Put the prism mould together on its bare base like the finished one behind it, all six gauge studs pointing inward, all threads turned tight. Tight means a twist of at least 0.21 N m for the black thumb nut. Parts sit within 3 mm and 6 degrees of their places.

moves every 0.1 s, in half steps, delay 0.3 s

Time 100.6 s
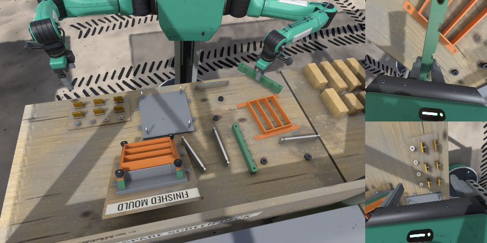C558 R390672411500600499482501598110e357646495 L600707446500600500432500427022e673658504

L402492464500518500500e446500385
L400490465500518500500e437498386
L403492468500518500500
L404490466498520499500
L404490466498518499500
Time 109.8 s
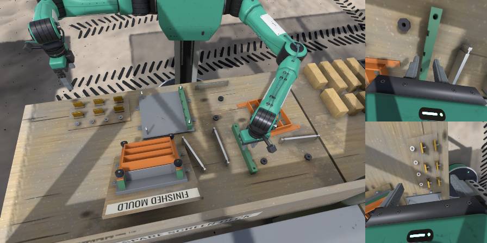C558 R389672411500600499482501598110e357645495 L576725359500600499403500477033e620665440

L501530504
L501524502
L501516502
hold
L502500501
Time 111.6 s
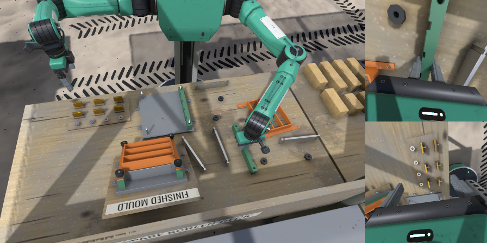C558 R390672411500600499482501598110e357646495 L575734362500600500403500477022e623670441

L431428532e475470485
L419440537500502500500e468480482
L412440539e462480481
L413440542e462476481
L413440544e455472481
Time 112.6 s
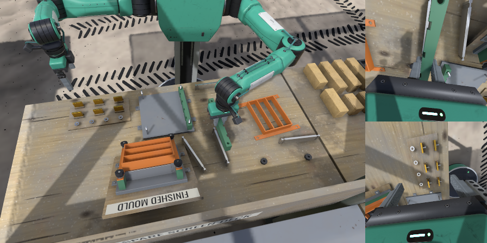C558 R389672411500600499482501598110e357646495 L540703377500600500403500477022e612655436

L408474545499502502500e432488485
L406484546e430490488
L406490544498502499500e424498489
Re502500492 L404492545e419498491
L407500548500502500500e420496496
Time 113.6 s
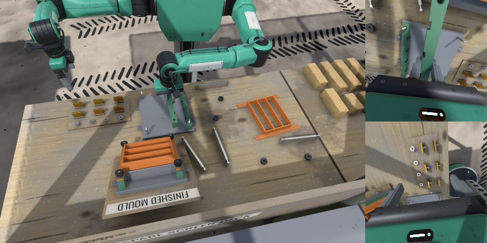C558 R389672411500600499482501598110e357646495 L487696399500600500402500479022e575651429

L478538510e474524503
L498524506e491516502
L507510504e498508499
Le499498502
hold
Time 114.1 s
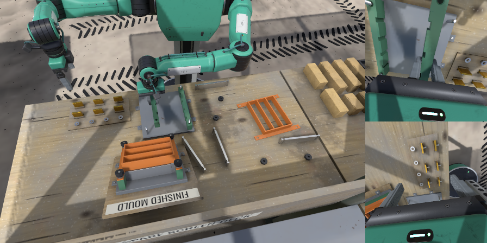C558 R389672411500600499482501598110e357646495 L470709406500600500402500481022e560657430

hold
L495488505
L486488504
L471488506
L460486507
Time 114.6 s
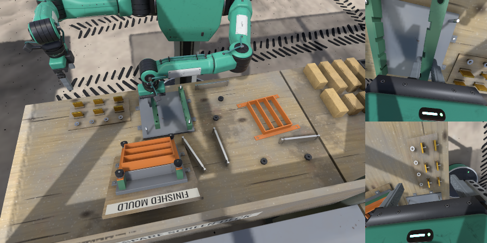C558 R389672411500600499482501598110e357646495 L471712406500600500402500481022e561659430

L456486508
L460488507e449496512
L473492507e464498510
L488496505e477498506
L499500502500502500500e491502504
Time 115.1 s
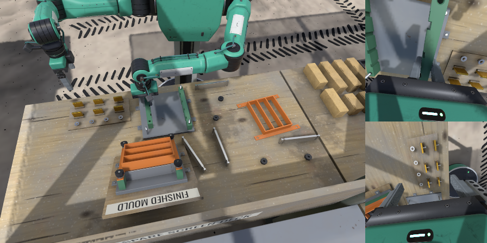C558 R389672411500600499482501598110e357647495 L462712407500600500402500481022e551659432

Re501496496 L501502502e491506502
L501508502e491510504
L501516504e491514504
L503534503e497522503
L501540502e497522503
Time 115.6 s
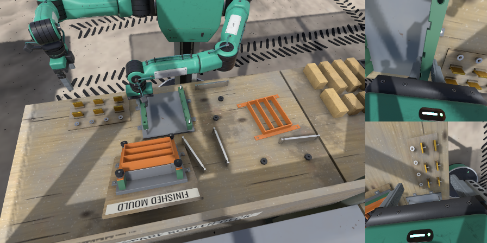C558 R389672411500600499482500598110e357646494 L457715407500600500402500482022e547660433

L501536502e495524505
L501530502e490522505
L501520502e495512505
L501510502e495506503
L501498502e493504502
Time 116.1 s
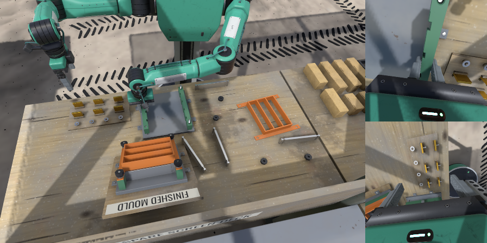C558 R389672411500600499482501598110e357646495 L457726407500600501402500481022e546666434

Le493500502
hold
hold
L501498502498500501510
L501498502498500501509
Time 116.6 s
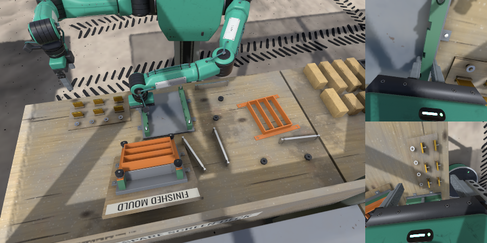C558 R389672411500600499482501598110e357646495 L457731407500600501402500481022e546669434

hold
hold
hold
hold
hold
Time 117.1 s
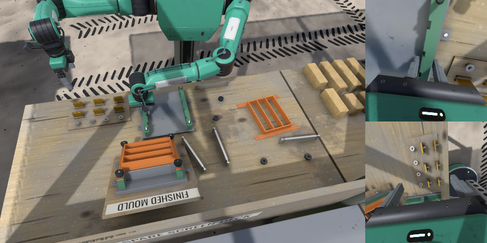C558 R389672412500600499482501598110e357646495 L457731407499600500402499481031e546669434

L503490503
L503480503
L504466499
L511458497500500500513
L529456487e517474492
L549460474e537474488
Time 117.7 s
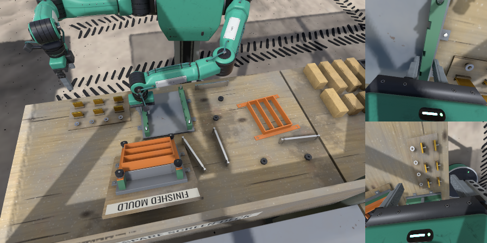C558 R389672411500600499482501598110e357646495 L457729407499600500402499481031e547668434

L567466461500498500500e548482487
L580470454e558486485
L585470451500498500500
L585470451
L585466451500498500500
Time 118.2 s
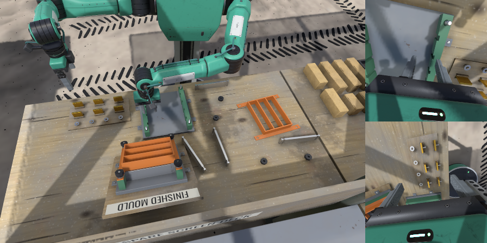C558 R389672411500600499482501598110e357646495 L467719401499600500402499480044e556662431

L586472454
L587478452500498500500e552486498
L587484450
L587496450498498499500
L587510450
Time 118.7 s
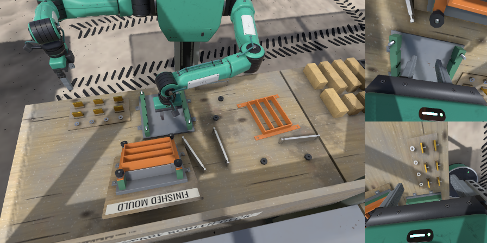C558 R389672411500600499482501598110e357647494 L490711388499600500402499479044e574658429

L585514449501498498500
L585516451
L587518452500498500500e534506505
L587518450e529508506
L587518452498498499500e520508502
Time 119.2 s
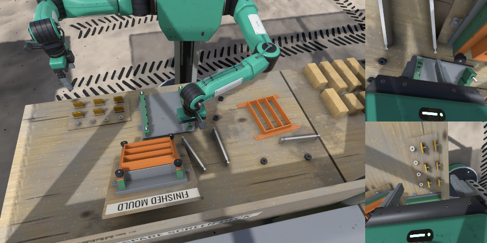C558 R389672411500600499482501598110e357646495 L514711373500600500403500477044e588658430

L585520451498496499500
L580516452
L575512457
L556510472
L536506483
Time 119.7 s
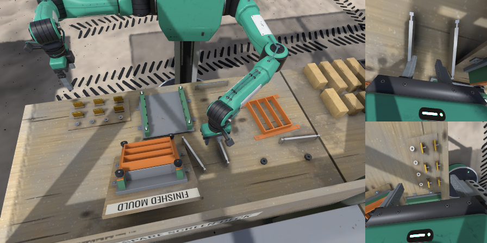C558 R389672411500600499482501598110e357647495 L538717359500600499403500475044e597661431

L517502492
L504498499500498500500
hold
hold
L499504512500500500477
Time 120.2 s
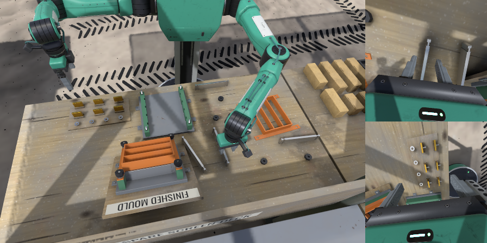C558 R389672411500600499482501598110e357646495 L551720351500600499403500475044e599662432

L498510522
L495518534e521508508
L492522543e523510507
L493528538e519516507
L497532526e509520505
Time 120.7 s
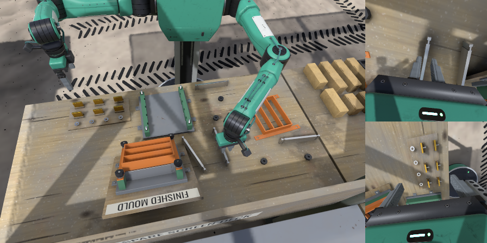C558 R389672411500600499482501598110e357646495 L551721353500600500403500474021e601663432

L499532512e499514502
L501532504e492518500
L501524502e492514500
L501518502e492514500
Le490510497
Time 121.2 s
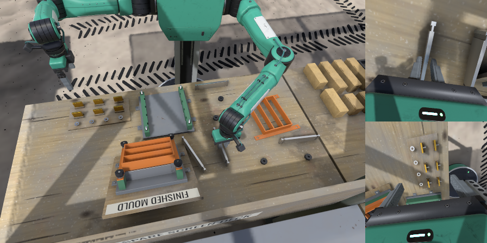C558 R389672411500600499482501598110e357646495 L549730361500600500403500474021e606666434

hold
hold
L501498502498500499479
hold
hold
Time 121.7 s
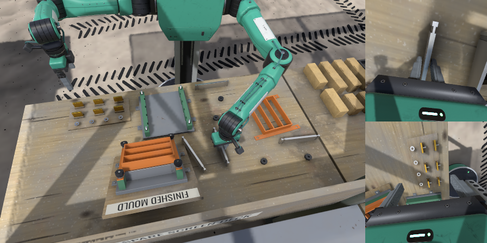C558 R389672411500600499482501598110e357646495 L549734361500600500404500474021e605669434

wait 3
L501486502
L501472502
L501446502
L498428508499496502500
L485418523500488500500
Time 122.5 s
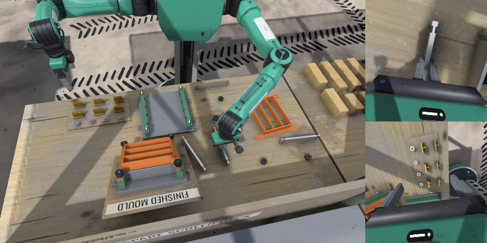C558 R389672411500600499482501598110e357646495 L549733361501600499404500474010e606669434

L470428539500480500500e501466498
L453440555500470500500e500472500
L443452569502460501500e496480499
L437466576501456502500e492492498
L436482579502454501500e487500496
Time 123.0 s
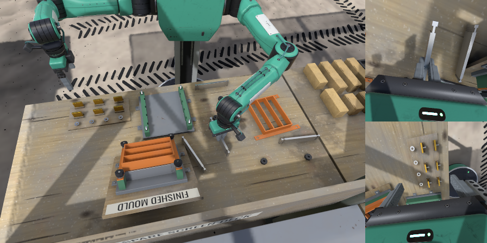C558 R389672411500600499482501598110e357646495 L544716367500600499407500462010e608661434

L433490583500454500500e479496492
L431494582499454502500e477498493
L431494582501454502500e471506492
L431494582502452501500e462502489
L432496585500452500500
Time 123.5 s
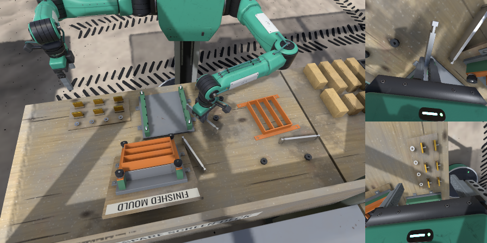C558 R389672411500600499482501598110e357646495 L525711387500600499432499427010e606658434

L433494581499454502500
L433494583501454502500
L433494583501452502500
L433494583500452500500
L436496577500454500500e440498493
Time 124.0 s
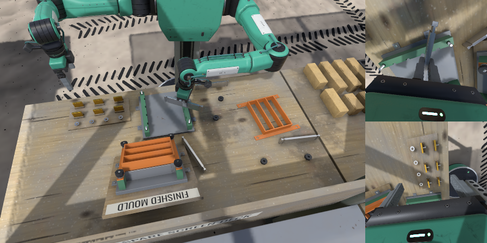C558 R389672411500600499482501598110e357646495 L505711409500600499472499404010e597659431

L443504569499460502500e441502496
L455512556499468502500e451512498
L476520533501482502500e471520500
L495524511e494514500
L503516503
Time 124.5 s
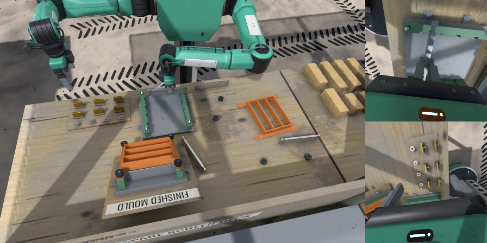C558 R389672411500600499482501598110e357646495 L487713429500600499514499401010e581659429

hold
hold
hold
L498492499
L494492498499498504500
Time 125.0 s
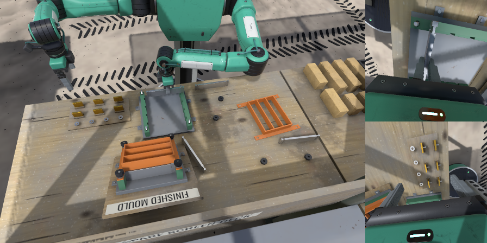C558 R389672411500600499482501598110e357646495 L485718432500600500519500402010e578663429

L488492499498498506500
L485492500498500506500
L487492501498500506500
L492492500
L498498501
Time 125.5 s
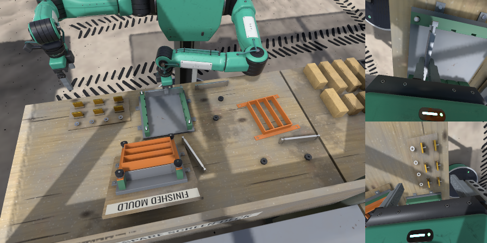C558 R389672411500600499482501598110e357646495 L483717431497600499519500402010e577663429

L501504502499500502500
L501508502
L504508501
L505504504
L505502504
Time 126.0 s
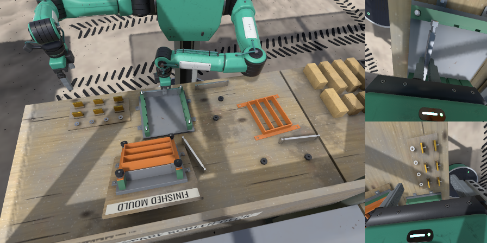C558 R389672411500600499482501598110e357646495 L481719431495600499520500402010e576664429

L503502503501500498500
L501504502500500494500
L499510502500500494500
L499514502501500496500
L501516502
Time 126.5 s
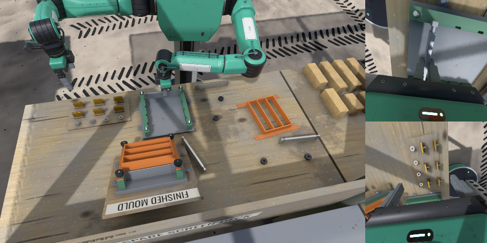C558 R389672411500600499482501598110e357646495 L482722431497600499519500402010e576666429

L501518502
L501516502
L501512502
L501506502
L501500502
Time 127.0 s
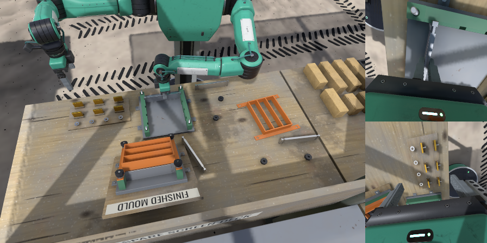C558 R389672411500600499482501598110e357646495 L481728431500600499519499402010e574668429

L501496502
hold
hold
L501498502499500502510
L501498502499500502509
hold
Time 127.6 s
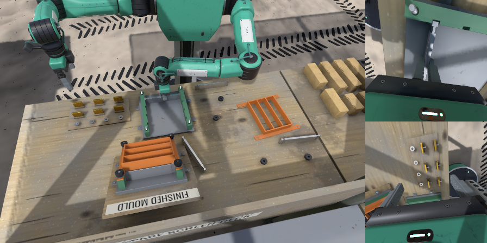C558 R389672411500600499482501598110e357646495 L481730431500600500519499402010e574670430

L504500501
hold
hold
L501498502
hold
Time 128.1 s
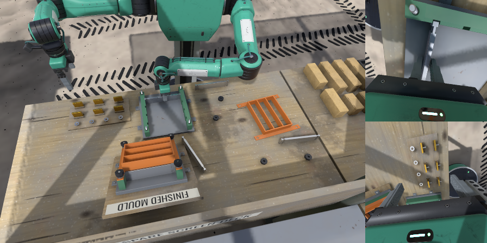C558 R389672411500600499482501598110e357646495 L481730431500600499519499402019e574670430

hold
L501492502
L501482502
L501470502
L505458504500500500525
L523448509
L543446516e536466498
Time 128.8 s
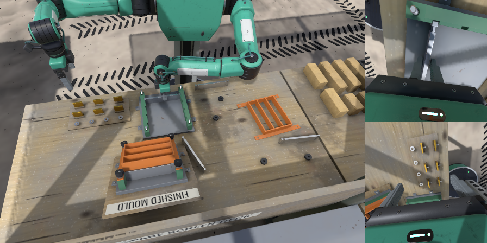C558 R389672411500600499482501598110e357646495 L481729431500600499519499402019e574669430

L567460527
L584480534
L593492537
L595498538
L597502538
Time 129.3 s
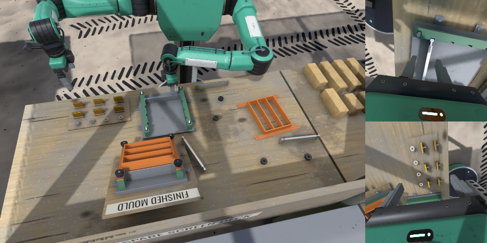C558 R389672411500600499482501598110e357646495 L492716435499600499519499402044e583662429

L595502538
L595504540e591500530
L597508540e587500537
L595510538e587504544
L593512537e588506550
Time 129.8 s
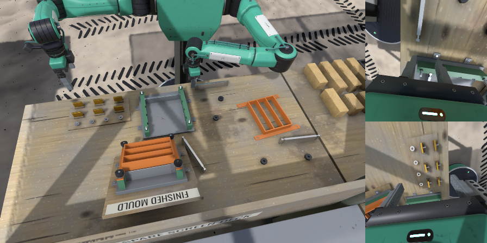C558 R389672411500600499482501598110e357646495 L518716446499600499519499402044e608663434

L590512536
L580508531
L560504523
L537504517
L517502507
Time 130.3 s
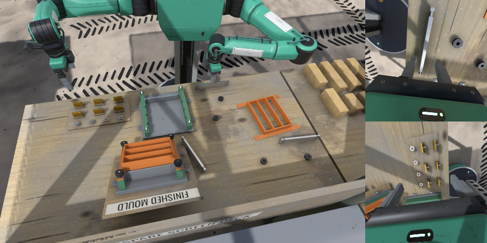C558 R389672411500600499482501598110e357646495 L543720456499600499519499402044e634664448

hold
hold
hold
L498506501500502500477
L493516502
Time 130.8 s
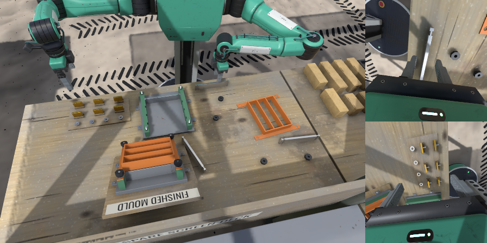C558 R389672411500600499482501598110e357646495 L550720458500600499519499402044e643664455

L490526499
L488532497
L492530500
L498528501
L501528502500502500500
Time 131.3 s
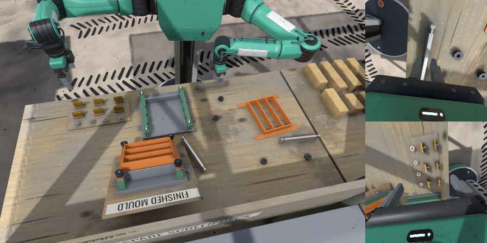C558 R389672411500600499482501598110e357646495 L548725458500600499519499402021e641667454

L503526503
L502520501500500500500
L502512501
hold
L501500502
